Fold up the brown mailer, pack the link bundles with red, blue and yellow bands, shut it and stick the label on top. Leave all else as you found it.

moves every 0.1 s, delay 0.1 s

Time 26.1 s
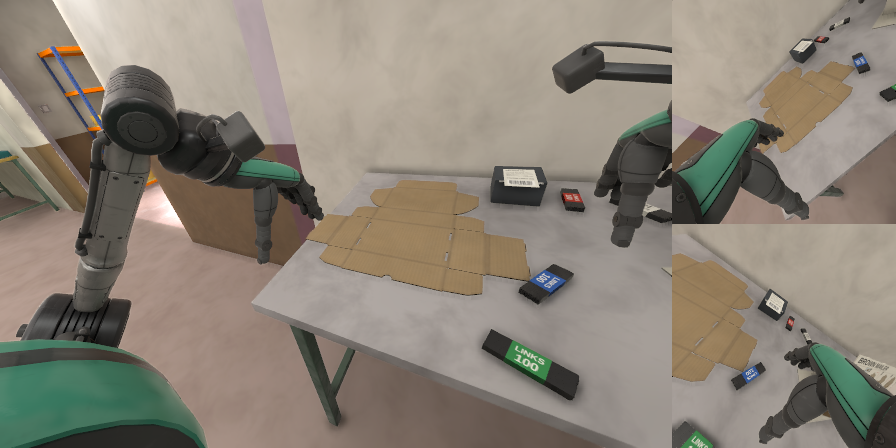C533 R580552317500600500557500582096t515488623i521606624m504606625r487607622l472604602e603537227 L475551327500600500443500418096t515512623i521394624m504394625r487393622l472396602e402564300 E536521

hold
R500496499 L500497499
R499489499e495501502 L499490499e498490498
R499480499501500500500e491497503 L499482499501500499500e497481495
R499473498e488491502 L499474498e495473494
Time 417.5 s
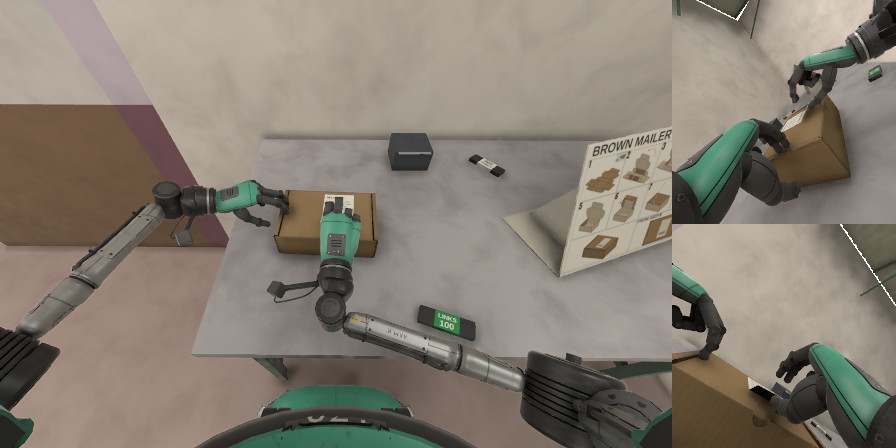C551 R500609340509553584503415553026t515526624i524567625m506567625r490540566l479539559e574598256 L461617351556581517422559477050t515486624i524421625m506421625r490460566l479461559e400582260 E500546

hold
hold
R500499497
R500499494 Lm499505500
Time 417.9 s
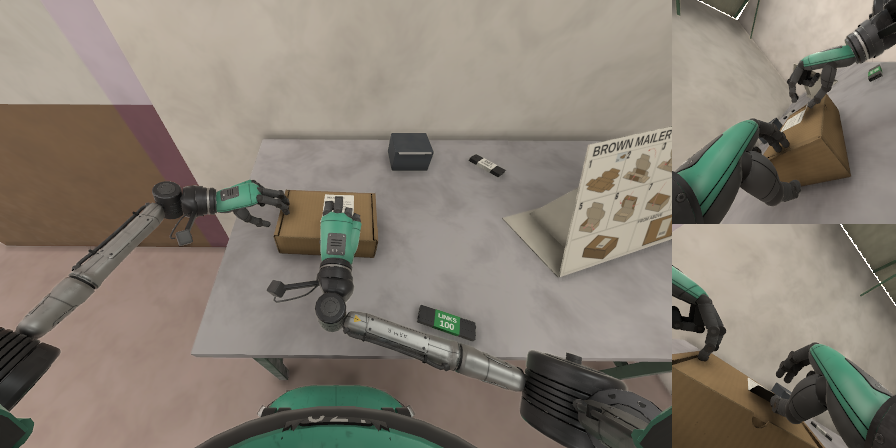C551 R500608341509553584503415553026t515526624i524567625m506567625r490540566l479539559e574598256 L461617351556581517422559477051t515486624i524421625m506420625r490460566l479461559e400582259 E500546

R500499490
R500498487
R499498483
R499497481498499500500 Lm500506500
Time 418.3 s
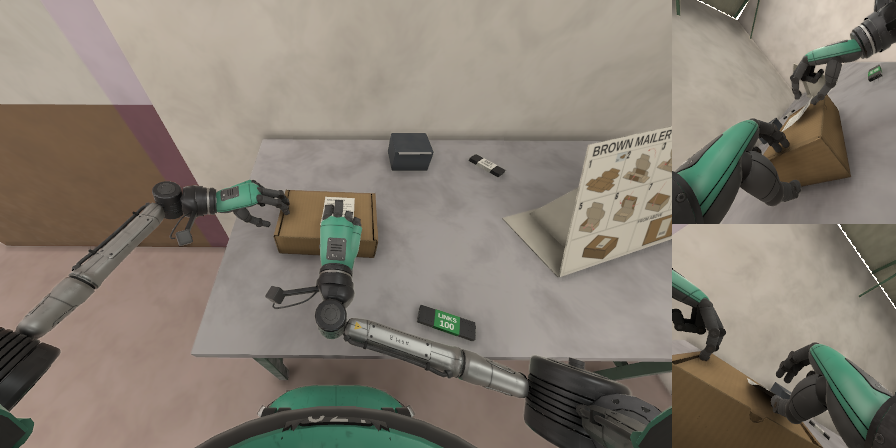C551 R500608337509553584503415553026t514526624i524567625m506567625r490540566l479539559e575598254 L461617351556581517422559477051t515486624i524421625m506420625r490460566l479461559e400582260 E500546

R499492485494495498500
R501486493489491496500
R502484508483485494500t501500500e525486512 Lm500506500
R502485520478481492500e528479523
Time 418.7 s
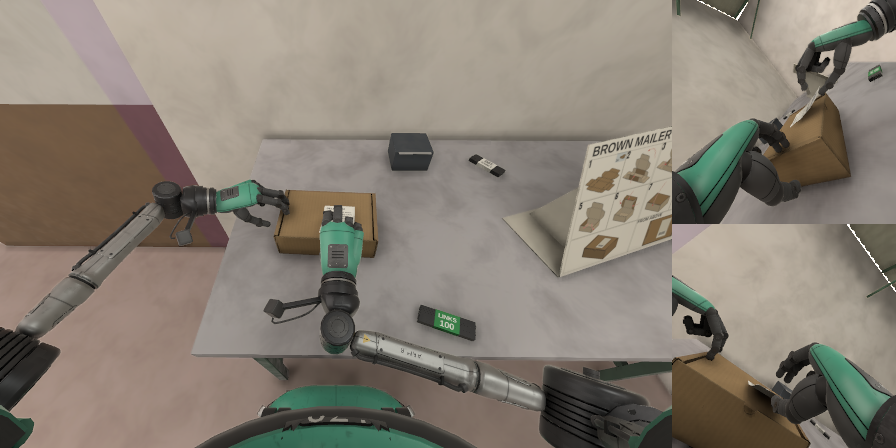C551 R500605331505559580497420559026t514526624i524567625m506567625r490540566l479540559e580598251 L461617351556581517422559477051t515486624i524421625m506420625r490460566l479461559e400582260 E500546

R502489529476479491500e526473531
R502494533476478492500e521468535
R502498535476478492500e517464539
R502499536475479492500
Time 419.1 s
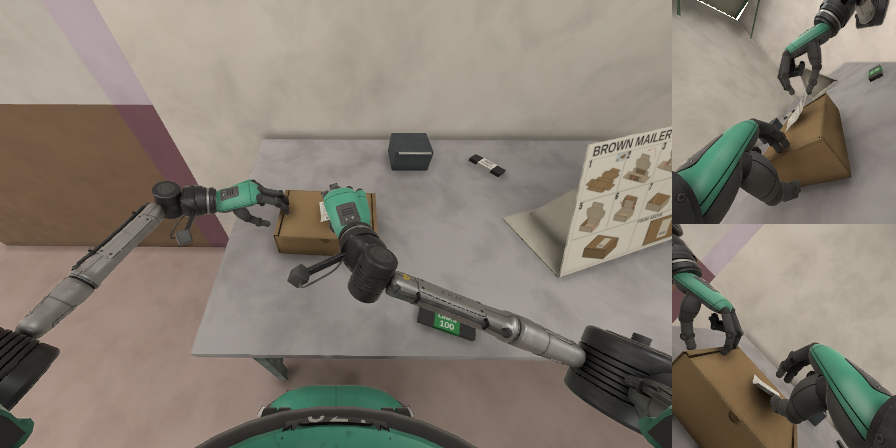C551 R500602341494584554466447578026t515526624i524567625m506567625r490540566l479539559e591584267 L461617351556581518422559477050t515486624i524421625m507421625r490460566l479461559e400582259 E500546

R502505535475479492500 Lm499505500
R502511535475479492500t500499501
R502519533475479492500
R501521530477481492500
